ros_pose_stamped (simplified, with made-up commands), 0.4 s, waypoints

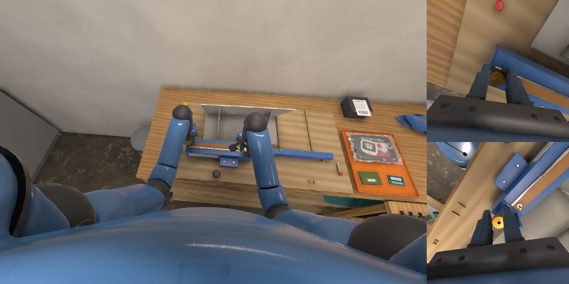R 446 -109 974, 0 0 -100, 63 77 -1, 23. L 509 165 909, 0 0 -100, 25 -97 0, 32. Base. Camera 94 6 1711, 46 4 -89, 9 -100 0
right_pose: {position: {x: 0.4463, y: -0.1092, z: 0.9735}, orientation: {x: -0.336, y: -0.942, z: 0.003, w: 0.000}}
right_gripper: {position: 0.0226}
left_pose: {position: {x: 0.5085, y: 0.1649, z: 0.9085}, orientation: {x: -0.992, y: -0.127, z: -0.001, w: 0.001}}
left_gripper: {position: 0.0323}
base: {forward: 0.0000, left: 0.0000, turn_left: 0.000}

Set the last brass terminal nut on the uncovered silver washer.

right_pose: {position: {x: 0.4900, y: -0.0797, z: 0.9580}, orientation: {x: -0.383, y: -0.924, z: 0.001, w: -0.001}}
right_gripper: {position: 0.0002}
left_pose: {position: {x: 0.5086, y: 0.1651, z: 0.9087}, orientation: {x: -0.992, y: -0.127, z: -0.001, w: 0.001}}
base: {forward: -0.0001, left: 0.0001, turn_left: 0.000}
